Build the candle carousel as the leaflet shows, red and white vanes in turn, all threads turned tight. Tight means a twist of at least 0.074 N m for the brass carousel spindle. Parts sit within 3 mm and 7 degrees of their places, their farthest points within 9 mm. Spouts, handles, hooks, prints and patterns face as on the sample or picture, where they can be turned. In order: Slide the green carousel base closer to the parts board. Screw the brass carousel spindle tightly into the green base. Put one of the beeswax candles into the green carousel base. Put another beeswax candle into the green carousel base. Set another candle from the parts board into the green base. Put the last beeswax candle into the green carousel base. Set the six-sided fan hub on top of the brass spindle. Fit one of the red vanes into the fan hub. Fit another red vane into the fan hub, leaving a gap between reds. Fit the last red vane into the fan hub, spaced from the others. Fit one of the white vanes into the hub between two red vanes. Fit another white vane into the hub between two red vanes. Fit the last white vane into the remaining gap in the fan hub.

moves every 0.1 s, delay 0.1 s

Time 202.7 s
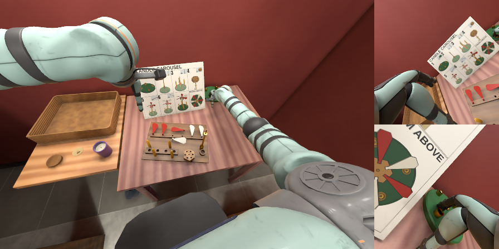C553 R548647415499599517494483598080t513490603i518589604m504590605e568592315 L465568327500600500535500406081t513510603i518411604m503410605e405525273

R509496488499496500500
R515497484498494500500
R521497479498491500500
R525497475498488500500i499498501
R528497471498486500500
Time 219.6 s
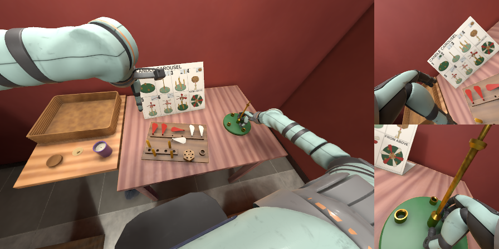C553 R584645368461592495490501599017t513518590i514560591m505537562e618585278 L464568327500600500535500406081t513510603i518411604m503410605e404526274

R497496505500451502500t501504499i501496499m500499500
R495496503500447501500t501508498i501493497m500500498
R493495500501452501500t500499500i500499500m499500500
R493494497501462500500t500503500i500496500m500500498
R495494496500478499500t501506499i501494499m500500497
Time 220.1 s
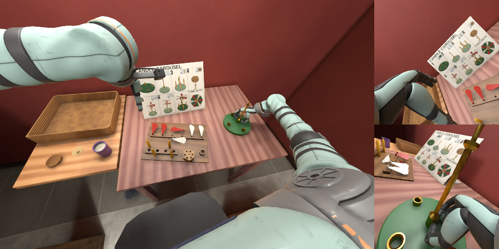C553 R583644368476591467418499557010t514523589i515555590m505536561e599586303 L464568327500600500535500406081t513510603i518411604m503410605e404525273

R497495496500491499500t501510497i502490496m500500497
R498496496500497499500t501509496m500500497
R499497497499501499500t501508497i501493498m500500497
R500497498499513500500t501504498i501496499
R500498499500526500500m500500497
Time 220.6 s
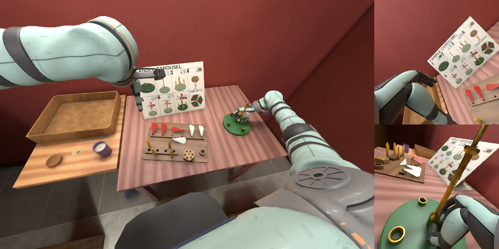C553 R582643368477591466418500557006t514525590i515552591m505537556e600586302 L464568327500600500535500406081t513510603i518411604m503410605e404525273

R502499498500537499500t501505498i500495498
R502499497500543500500t501507497i500494497
R501499497501542500500t501508497i501493497m500501499
R500499498501539500500t501509496i502492496m500501499
R499499498501534500500t501510495i502491495
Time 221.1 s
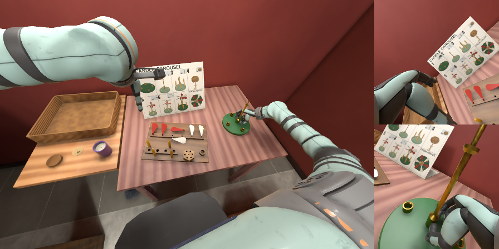C553 R582644369461592490476501597006t514525590i515551591m505537553e617586281 L464568327500600500535500406081t513510603i518411604m503410605e404526274

R499500498501529500500t502512495i502490495
R498500498500526501500t501512495i501489494
R498500497500525501500e499510489
R499500498500526500500
R499500498501528500500
